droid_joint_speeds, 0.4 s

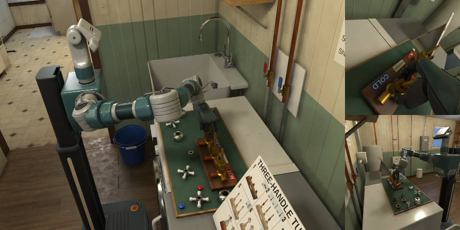R joints 110 29 -113 101 -100 101 -43, 546 -132 105, 0 1 -100, 35 -94 -1, 30, tips 15 24 124, 24 68 125, 7 69 124, -10 43 56, -22 42 51. Torso joints 638. Base. Camera 296 -1163 903, 8 83 -55, 99 -13 -6

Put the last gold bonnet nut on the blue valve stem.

[-0.02, -0.36, -0.24, -0.94, 1.16, 0.28, 1.38, 0.84, 0.000, 0.000, 0.000, 0.000, 0.000, 0.000, 0.000, 0.000, 0.000, 0.000, 0.000, 0.000, 0.000, 0.000, 0.000, -0.003, 0.000, 0.000, 0.000]
